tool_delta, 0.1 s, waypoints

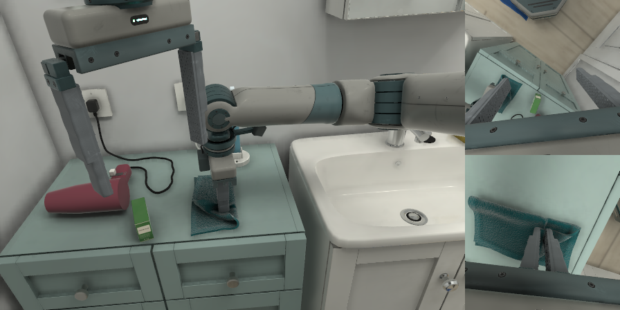R -51 477 576, -3 99 14, 16 14 -98, 10. L -104 188 322, 0 100 0, -67 0 -74, 128. Camera 500, -3 51 86, 100 6 0

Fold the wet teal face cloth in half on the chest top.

R500506501500500500495 L500500500500500500500
